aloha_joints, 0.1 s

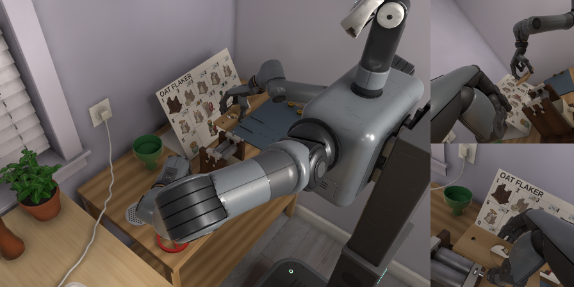R joints 16 39 -39 130 19 -78 61, 492 -67 232, -2 26 -97, 100 7 0, 53, tips 16 12 124, 27 81 125, 6 80 125, -13 42 57. L joints -18 114 -36 129 41 47 18, 391 247 260, 31 -56 -77, -38 67 -64, 0, tips 23 -44 80, 24 -48 124, 6 -44 75, -13 -40 67. Torso joints 756. Base. Camera -179 725 1090, 50 -52 -69, -72 -69 0
[-0.319, 1.982, -0.620, 2.243, 0.718, 0.818, 0.319, 0.00, 0.023, -0.044, 0.080, 0.024, -0.048, 0.124, 0.006, -0.044, 0.075, -0.013, -0.040, 0.067, 0.273, 0.679, -0.689, 2.275, 0.333, -1.358, 1.057, 0.55, 0.016, 0.012, 0.124, 0.027, 0.081, 0.125, 0.006, 0.080, 0.125, -0.013, 0.042, 0.057, 0.756, 0.000, 0.000, 0.000]

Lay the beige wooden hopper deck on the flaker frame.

[-0.319, 1.984, -0.621, 2.245, 0.721, 0.820, 0.316, 0.00, 0.023, -0.045, 0.080, 0.024, -0.047, 0.124, 0.006, -0.043, 0.075, -0.013, -0.040, 0.066, 0.334, 0.570, -0.808, 2.241, 0.228, -1.421, 1.130, 0.40, 0.017, 0.031, 0.121, 0.026, 0.071, 0.124, 0.006, 0.069, 0.123, -0.013, 0.041, 0.058, 0.756, 0.000, 0.000, 0.000]
